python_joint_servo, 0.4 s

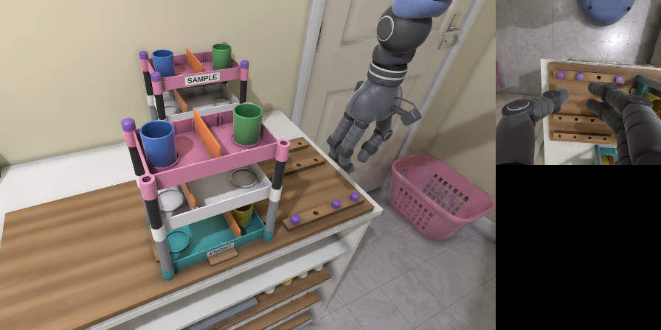R joints 146 64 -139 133 -78 18 82, 526 -415 186, -1 -1 -100, 35 94 -1, 27, tips 0 -26 176, 15 25 178, -15 24 178. Torso joints 598. Base. Camera 383 116 577, 48 -58 -66, -74 -67 6
arm.servo_j([2.545, 1.110, -2.433, 2.326, -1.359, 0.309, 1.430])
arm.gripper.move(0.027)
arm.move_thumb(0.000, -0.026, 0.176)
arm.move_index(0.015, 0.025, 0.178)
arm.move_middle(-0.015, 0.024, 0.178)
torso.move(0.598)
base.move(0.000, 0.000, 0.000)

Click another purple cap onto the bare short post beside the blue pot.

arm.servo_j([2.365, 1.142, -2.421, 2.331, -1.298, 0.141, 1.442])
arm.gripper.move(0.028)
